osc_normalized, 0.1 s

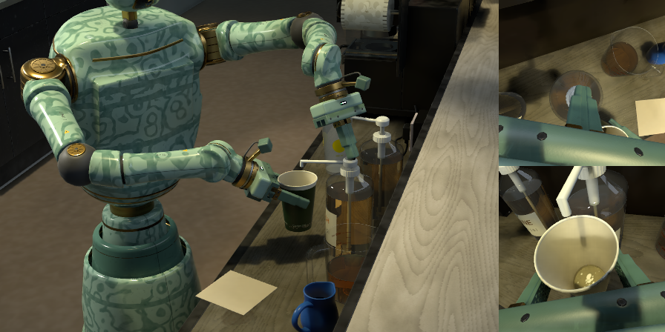R 629 97 134, 38 79 -49, 90 -44 0, 74. L 712 178 240, 48 0 -88, 3 -100 2, 0. Camera 1913 -942 964, -74 52 -42, 59 81 -4

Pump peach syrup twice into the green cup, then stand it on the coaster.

[0.000, 0.000, 0.000, 0.000, 0.000, 0.000, -0.33, 0.000, 0.000, 0.000, 0.000, 0.000, 0.000, 1.00]
